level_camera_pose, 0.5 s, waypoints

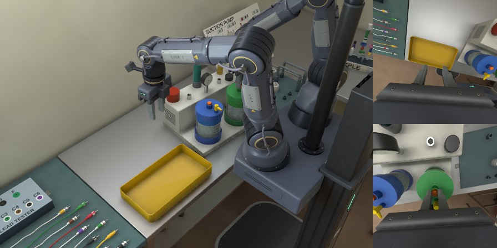R 218 916 1271, 0 100 0, 76 0 65, 15. L -95 797 956, 1 100 0, 56 0 83, 39. Base. Camera 1121, 0 66 75, 100 0 0
R555729568500600500576500565015 L476699489501600500556500583039 B500500500

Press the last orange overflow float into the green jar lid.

R555730568500600500576500565028
